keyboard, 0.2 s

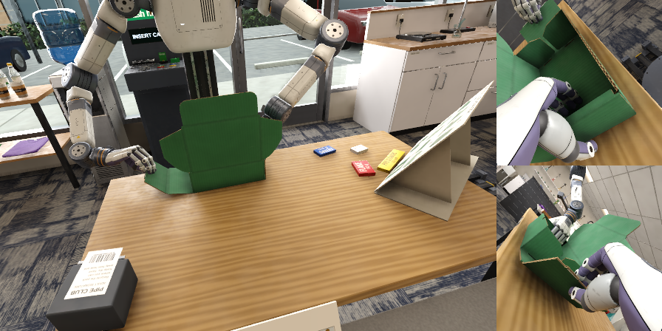R -364 463 758, 69 69 -20, 72 -67 17, 0, tips 15 39 124, 21 51 124, 4 51 126, -12 51 122, -27 50 109. L -22 510 835, 3 100 0, 97 -3 23, 61, tips 15 -9 124, 21 -85 125, 4 -84 125, -12 -79 122, -28 -81 109. Base. Camera 528, -4 53 85, 100 7 0

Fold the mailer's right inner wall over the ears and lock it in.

R> d8 r14 w2 k1 j5 L> x15
